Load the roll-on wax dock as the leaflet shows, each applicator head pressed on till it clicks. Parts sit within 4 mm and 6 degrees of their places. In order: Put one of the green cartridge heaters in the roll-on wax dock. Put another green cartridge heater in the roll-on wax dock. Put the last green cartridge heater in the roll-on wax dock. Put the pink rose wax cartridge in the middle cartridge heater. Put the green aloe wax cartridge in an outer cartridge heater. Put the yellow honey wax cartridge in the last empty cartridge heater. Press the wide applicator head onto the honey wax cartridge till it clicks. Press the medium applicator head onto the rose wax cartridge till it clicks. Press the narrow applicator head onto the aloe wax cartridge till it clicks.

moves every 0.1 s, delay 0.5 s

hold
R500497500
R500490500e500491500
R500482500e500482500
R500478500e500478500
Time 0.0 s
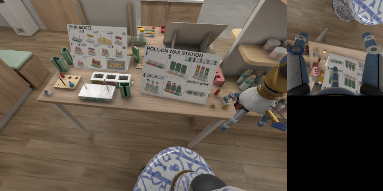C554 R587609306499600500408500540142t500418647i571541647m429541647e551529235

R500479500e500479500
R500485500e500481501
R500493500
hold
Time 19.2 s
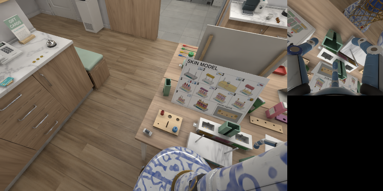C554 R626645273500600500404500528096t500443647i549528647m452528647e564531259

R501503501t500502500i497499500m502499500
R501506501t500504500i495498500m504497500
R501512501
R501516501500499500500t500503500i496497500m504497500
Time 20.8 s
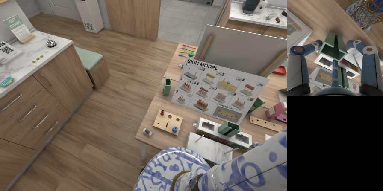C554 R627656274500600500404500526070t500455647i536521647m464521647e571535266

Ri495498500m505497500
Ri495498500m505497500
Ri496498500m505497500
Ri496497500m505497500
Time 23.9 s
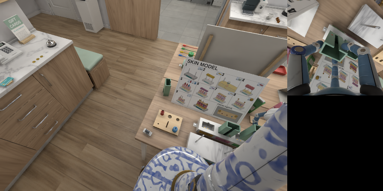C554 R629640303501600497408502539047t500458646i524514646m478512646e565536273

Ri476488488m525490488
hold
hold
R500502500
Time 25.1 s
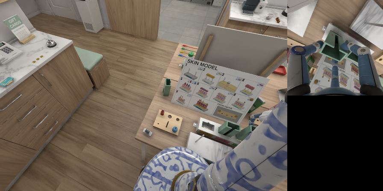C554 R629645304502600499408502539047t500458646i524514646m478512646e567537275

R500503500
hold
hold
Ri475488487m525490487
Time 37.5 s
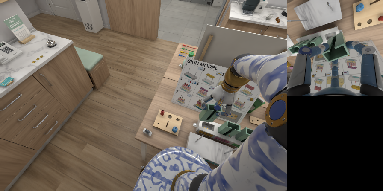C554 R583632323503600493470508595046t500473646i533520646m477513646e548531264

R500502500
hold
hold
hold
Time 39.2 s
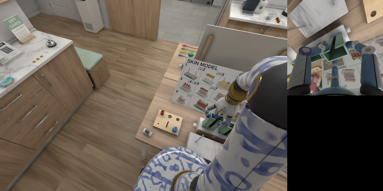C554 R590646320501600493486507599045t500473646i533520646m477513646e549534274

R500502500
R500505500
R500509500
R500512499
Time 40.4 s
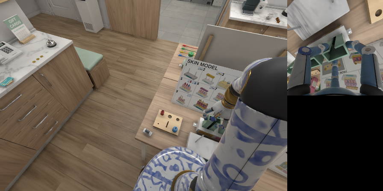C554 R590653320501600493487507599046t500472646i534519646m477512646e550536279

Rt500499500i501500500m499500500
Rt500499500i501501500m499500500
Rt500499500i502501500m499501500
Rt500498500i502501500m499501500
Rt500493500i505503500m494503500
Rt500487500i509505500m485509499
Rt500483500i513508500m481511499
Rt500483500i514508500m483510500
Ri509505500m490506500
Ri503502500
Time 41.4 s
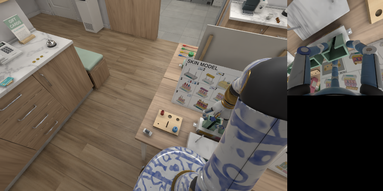C554 R590653320501600493487507599051t500470646i536520646m474514647e550536279

Ri499499500m499501500
R500496500i497498500
R500490500i496498500
R500483500i496498500
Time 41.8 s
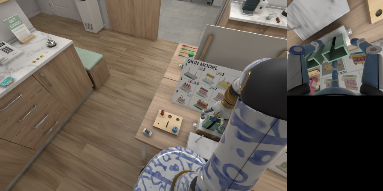C554 R590653320501600493487507599091t500449646i550529646m455525646e550536279

R500479500
R500481499
R500487500
R500494500
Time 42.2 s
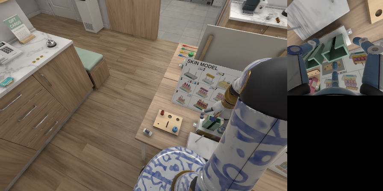C554 R590652320501600493486507599094t500446646i550529646m453527646e550535277

hold
hold
hold
R501496504500501500500t500505500i495497500m505497500
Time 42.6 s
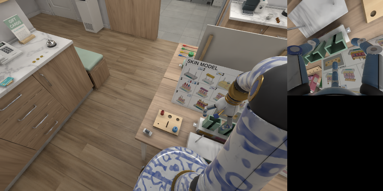C554 R590644320501600493486507599092t500446646i547527646m453527646e549533272

R503491509501503500500t500510500i490494500m510494500
R505484517501505500500t500512500i489494500m511494500
R508477525501508500500t500511500i490494500m510495500
R510470533502511499500t500508499i490494498m510494498
R511466537502512499500t500501500i499500500m501500500
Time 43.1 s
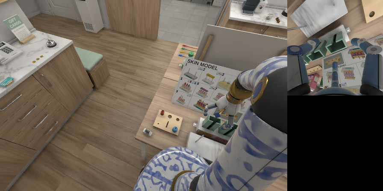C554 R590643320501600493487507599092t500446646i547527646m453527646e549533272

R511463540502513500500t500504499i495497499m505497499
R512463541503513500500t500515497i483490495m517490495e500512525
R512463541503513500500t500502500i497498500m503498500
R511463540503513500500t500496502i505503502m495503502
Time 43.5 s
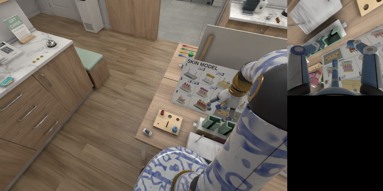C554 R593635329501600494496506600065t500460646i535520646m465520646e549534275

R510468535502512500500
R508474529502509500500t500496501
R505483520502506500500
R504490512501504500500
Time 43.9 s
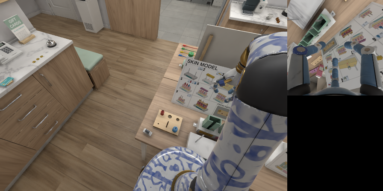C554 R597619346500600497515503599041t500470644i524514644m476514644e550539286

R502495506
hold
hold
hold
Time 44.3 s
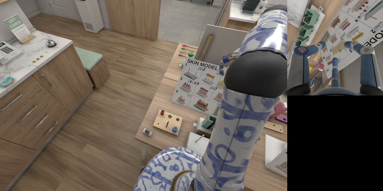C554 R601608358500600499529501596058t500463647i532518647m468518647e553544293

B500498500
B500493500
B500486500
B500478501
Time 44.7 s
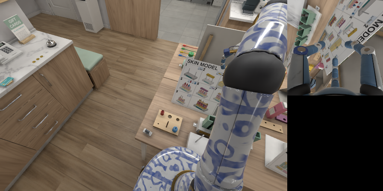C554 R602605362500600499532501595059t500462647i532519647m468519647e555547296

B500470501
B501463501
B501457501
B500452501
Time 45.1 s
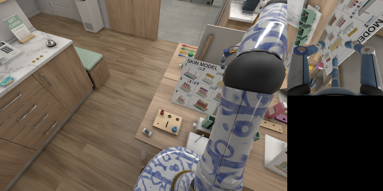C554 R602605362500600500532501595059t500462647i532519647m468519647e556546295

B500447501
B501443501
B501441501
B500439501
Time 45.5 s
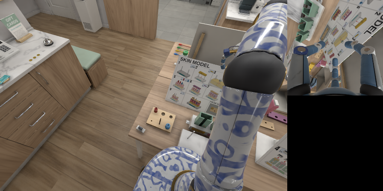C554 R602605362500600500532500595059t500462647i532519647m468519647e555546296

B500439501
B500440501
B501441501
B501444501
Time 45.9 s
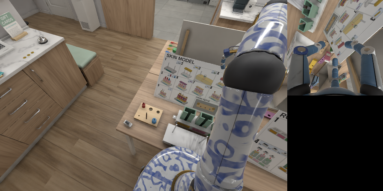C554 R602605362500600500532500595059t500462647i532519647m468519647e557546295

B501447501
B500453501
B500458501
B500465501
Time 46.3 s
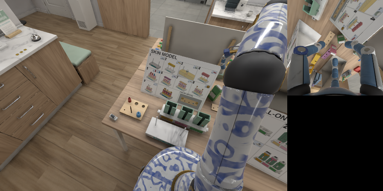C554 R602605362500600500532500595059t500462647i532519647m468519647e555546296

B500471501
B500479500
B500487500
hold
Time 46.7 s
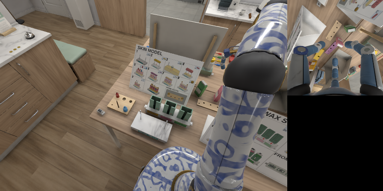C554 R602605362500600500532500595059t500462647i532519647m468519647e556547295

hold
hold
hold
hold
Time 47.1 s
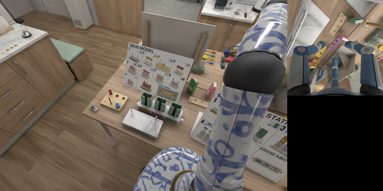C554 R602605362500600500532500595059t500462647i532519647m468519647e554547296

R500504502
R501509505
R504518511
R505526515
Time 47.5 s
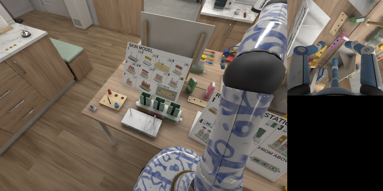C554 R602605362500600500532500595059t500462647i532519647m468519647e555546296

R506536520
R507542523
R508545525
R507544523
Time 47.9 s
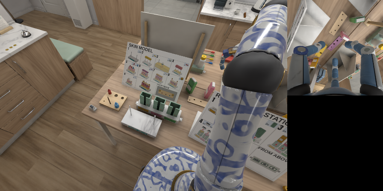C554 R602608363500600500532500595059t500462647i532519647m468519647e555548298

R505539518
R504532512
R502521507
R501512503
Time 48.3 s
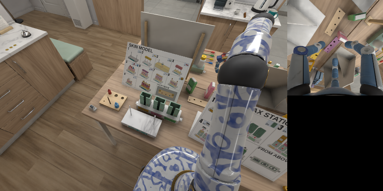C554 R605624372499600499532501595059t500462647i532519647m468519647e559558308

R500506500501500499500
R500502500
hold
hold
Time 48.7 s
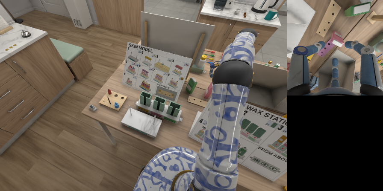C554 R607639379499600499533501595059t500462647i532519647m468519647e562566313

hold
R499503499t500505500i496498500m504497500
R498507498
R498512497t500505500i496498500m504498500
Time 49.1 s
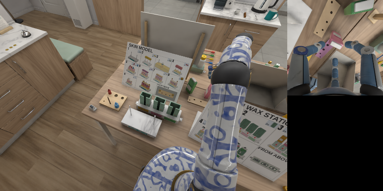C554 R607642379500600500533500595059t500462647i532519647m468519647e562566313

R498516497t500505500i496497500m505498500e495502503
R499519497t500505500i496497500m504498500e496504504
R499519498t500505500i496497500m504498500e498505503
R500513499t500505500i496498500m504497500e499504502
R500508499t500505500i495498500m504497500
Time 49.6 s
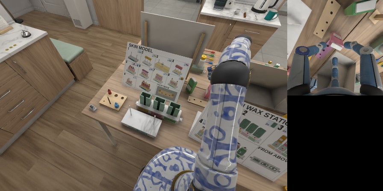C554 R607644379500600500533500595052t500466647i529517647m471516647e561566313

R500504500t500505500i495498500m504497500
Rt500505500i496498500m505498500
Rt500505500i496497500m505498500
Rt500505500i496497500m505498500
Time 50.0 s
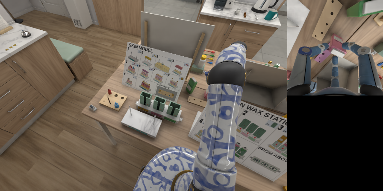C554 R606652378500600500533500594039t500473647i525514647m476514647e560568314

Rt500499500i496497500m501499500
Rt500504498i496498498m505497498
Rt500510495i488494494m513493493
Rt500516493i483491490m519489489
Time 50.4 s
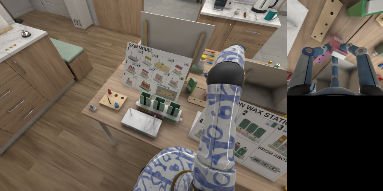C554 R606653378500600500533500594029t500478647i520512647m480512647e560568315

Rt500512495i486493493m515491492
hold
Rt500509496
Rm515492493
hold
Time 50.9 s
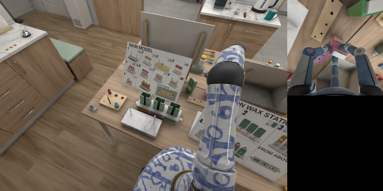C554 R606653378500600500533500594024t500481646i517510646m482510646e559568315

hold
R500494500
R499487499
R496477497500499501500
R492468495500497501500
R485461490500494500500t500511495i484493492m517492491
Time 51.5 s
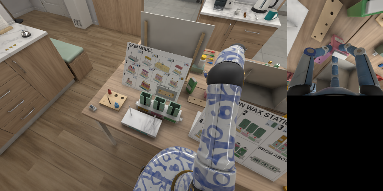C554 R606653378500600500533500594022t500482646i517509646m482510646e560568315

R477457485500491500500t500513494i482492490m519491489
R470458481500488500500t500514493i480490489m521489488
R467461479500485500500
R464463477500484501500
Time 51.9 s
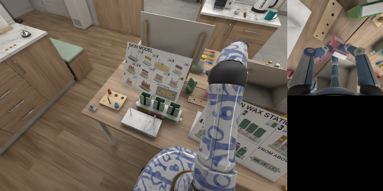C554 R604645377499600500531500595022t500482646i517509646m482510646e558564312

R463465477499484501500
R461470477499482500500
R457476477499480500500
R452485476499478501500
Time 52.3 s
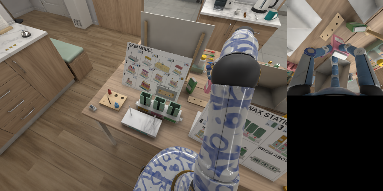C554 R593627370500600501514499599022t500483646i517509646m483510646e551550300

R449493477499476501500
R448497481499474501500
R447498484499472501500
R446498488499471501500
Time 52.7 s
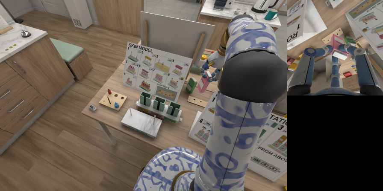C554 R578615361500600502491498600022t500483645i517509646m483510646e546541288

R446497493500469501500
R446497498500468501500t500513494i480491489m521490488e489499497
R449499501499469501500
R461506503499476501500
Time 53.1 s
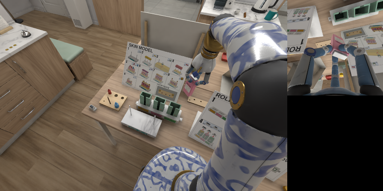C554 R557612352499600501456498590022t500483645i517509646m483510646e543534274

R476513503500485501500
R489513501500492501500
R497510500
R500505500
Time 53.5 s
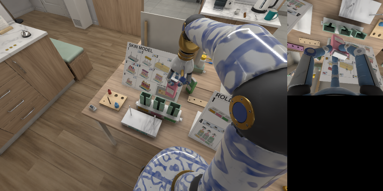C554 R534611349498600501421498561022t500483646i517510646m483510646e539532269

R501502500
Ri479491488
R500500500
hold
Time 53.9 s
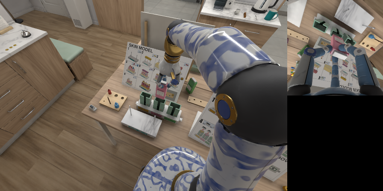C554 R524617350497600499410498543022t500483646i517510646m483510646e536534272

hold
hold
R501503496500500501500
R502506493
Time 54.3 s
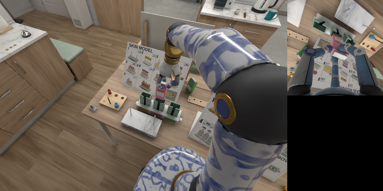C554 R524617350497600500410497543022t500483645i517510646m483510646e536534272

R502506494501500501500
R501506498
R500504500t500512494i479492488m522491488
R499503500
R500503499
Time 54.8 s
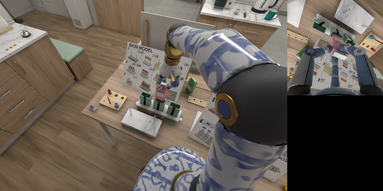C554 R525619348496600500410497544022t500483645i517510646m483510646e537533271

R500503500
R500503500
R500503500
R500502500
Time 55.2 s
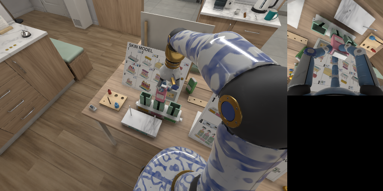C554 R525621348496600500410496544022t500483645i517510646m483510646e537533270

hold
hold
hold
R500503500
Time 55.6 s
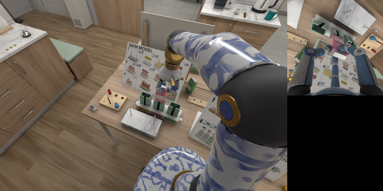C554 R525622348496600500410496544022t500483645i517510646m483510646e537533271

R500508500
R500516499
R500523499
R500529500
R501533500
